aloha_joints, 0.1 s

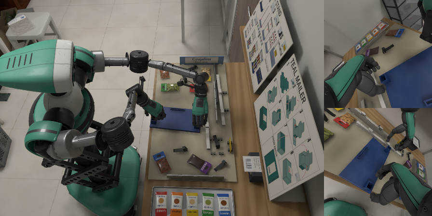R joints 117 3 -114 106 77 -71 111, 396 96 896, -19 2 -98, 98 -9 -19, 49, tips 15 15 124, 23 78 126, 6 79 125, -10 40 66, -21 39 60. L joints 82 19 -67 46 102 -80 -73, 612 80 894, -1 0 -100, 7 100 0, 48, tips 15 -15 124, 21 -78 125, 4 -78 126, -12 -79 122, -28 -81 110. Torso joints 241. Base. Camera 575 -680 2079, -10 57 -82, 100 6 -7
[1.423, 0.328, -1.174, 0.800, 1.786, -1.398, -1.271, 0.51, 0.015, -0.015, 0.124, 0.021, -0.078, 0.125, 0.004, -0.078, 0.126, -0.012, -0.079, 0.122, -0.028, -0.081, 0.110, 2.044, 0.060, -1.987, 1.853, 1.346, -1.241, 1.940, 0.51, 0.015, 0.015, 0.124, 0.023, 0.078, 0.126, 0.006, 0.079, 0.125, -0.010, 0.040, 0.066, -0.021, 0.039, 0.060, 0.241, 0.000, 0.000, 0.000]

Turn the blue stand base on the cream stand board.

[1.438, 0.281, -1.172, 0.719, 1.787, -1.420, -1.335, 0.50, 0.015, -0.015, 0.124, 0.021, -0.079, 0.125, 0.004, -0.078, 0.126, -0.012, -0.079, 0.122, -0.027, -0.081, 0.110, 2.036, 0.039, -1.979, 1.843, 1.356, -1.259, 1.976, 0.51, 0.015, 0.014, 0.124, 0.023, 0.078, 0.125, 0.006, 0.079, 0.125, -0.010, 0.040, 0.066, -0.021, 0.039, 0.059, 0.241, 0.000, 0.000, 0.000]
